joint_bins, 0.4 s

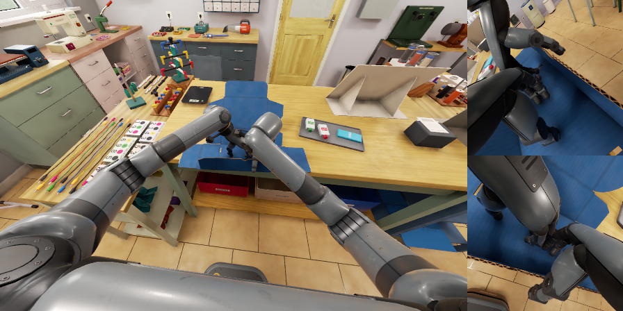R joints 35 19 -41 102 27 -105 65, 524 -38 35, -38 8 -92, 90 -19 -39, 69, tips 16 4 124, 27 90 125, 6 89 124, -16 87 121. L joints 47 32 -43 85 83 -74 -51, 574 34 18, 1 0 -100, 9 100 0, 53, tips 16 -9 123, 26 -79 124, 6 -79 124, -16 -81 121. Torso joints 711. Base. Head 7 50. Camera 120 9 562, 64 7 -77, 11 -99 0

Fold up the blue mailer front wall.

127 128 127 130 127 127 129 184 128 123 128 128 130 128 128 129 128 128 128 128 122 147 142 153 131 123 160 149 128 131 127 128 125 127 128 125 128 128 126 128 128 128 128 128 128 128
